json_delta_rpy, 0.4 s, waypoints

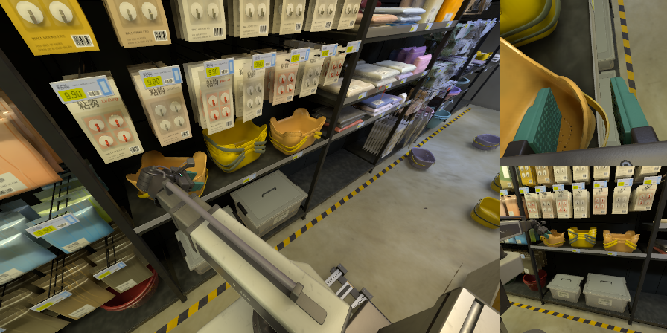R 583 4 1070, 17 -77 -62, -98 -7 -18, 50. Base. Head -34 41. Camera 25 122 1602, 63 -43 -65, -56 -83 0

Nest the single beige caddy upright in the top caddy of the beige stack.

{"arm": {"position": {"x": -0.1, "y": 0.3, "z": -1.9}, "rotation": {"roll": 0.4, "pitch": 0.1, "yaw": 0.0}, "grip": 0.10}, "base": {"forward": 0.0, "left": 0.5, "turn_left": 0.0}}
